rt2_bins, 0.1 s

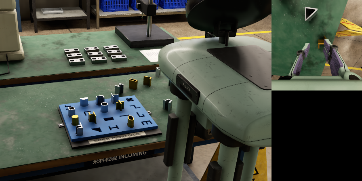R 772 -351 81, 0 1 -100, 18 -98 -1, 44. Base. Camera -737 597 851, 84 -31 -44, -33 -94 4

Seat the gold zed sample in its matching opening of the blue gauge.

0 129 124 126 128 128 128 161 128 128 128
